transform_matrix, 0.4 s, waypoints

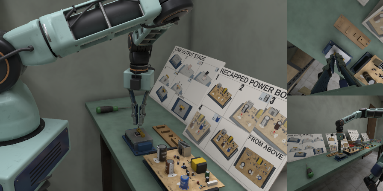R 485 -184 91, 0 1 -100, -8 -100 -1, 7. Base. Camera -444 -375 522, 93 17 -34, 19 -98 1
matrix: 0.997 -0.076 -0.003 0.485 -0.076 -0.997 0.008 -0.184 -0.004 -0.008 -1.000 0.091; gripper: 0.007
base: 0.000 0.000 0.000

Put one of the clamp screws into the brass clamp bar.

matrix: 0.996 -0.093 -0.001 0.484 -0.093 -0.996 0.007 -0.186 -0.002 -0.007 -1.000 0.087; gripper: 0.000
